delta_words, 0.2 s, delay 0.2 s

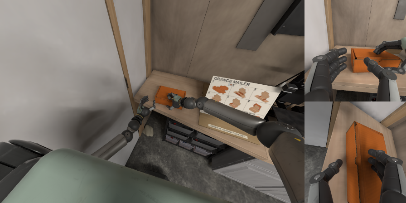R 140 641 543, -41 66 63, 28 -56 78, 64, tips 0 -42 145, 23 40 147, 0 40 147, -23 50 146. L -15 599 515, 45 -5 89, 89 0 -45, 42, tips 0 31 145, 23 -29 146, 0 -29 147, -23 -29 146. Base. Camera 719, 0 76 64, 100 0 0

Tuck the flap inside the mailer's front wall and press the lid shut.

R right 2 down 11 away 1 tipnear 2 tipleft 1 open 1t500500500i500500500m500500500r500474500 L down 1 away 2 tipaway 0 open 1t500499500i500500500m500500500r500500500 B500500500
